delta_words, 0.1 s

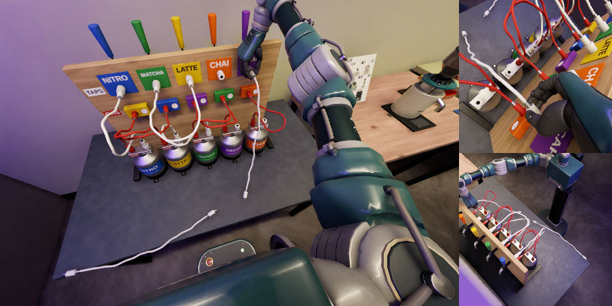R 95 325 603, 29 94 17, -86 33 -39, 9, tips 19 39 122, 25 64 126, 7 63 127, -10 42 56, -22 42 51. Base. Head -16 56. Camera 719, 0 83 56, 100 0 0

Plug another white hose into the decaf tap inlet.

R right 1 away 9 tipaway 1 close 9t502532482i495477491m498476488r499500500l501499500 B500500500
